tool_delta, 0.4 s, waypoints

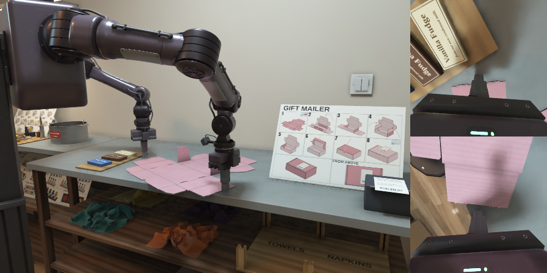R 59 355 955, 1 100 -2, 65 1 76, 0. L -296 355 1420, -1 100 2, 90 0 43, 0. Base. Camera 378, 0 19 98, 100 2 0

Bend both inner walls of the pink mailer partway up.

R510500511500500500501 L488501512500500501501 B500500500
